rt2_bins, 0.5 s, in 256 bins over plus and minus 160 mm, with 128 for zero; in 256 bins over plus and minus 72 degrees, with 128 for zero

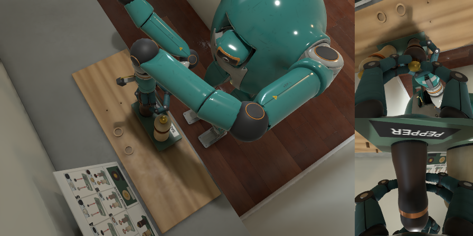R 476 -6 99, 93 24 -27, -25 97 1, 42, tips 0 -33 131, 12 26 130, -12 26 130. L 466 -11 186, 1 1 -100, -32 -95 -1, 16, tips 0 20 129, 12 -12 131, -12 -15 130. Base. Camera 647 326 1010, -25 -24 -94, -84 54 9

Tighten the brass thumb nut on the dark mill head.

0 128 128 128 128 128 128 201 128 128 128 128 128 128 128 128 128 128 128 128 128 129 96 252 128 122 124 128 134 124 128 132 126 128 128 128
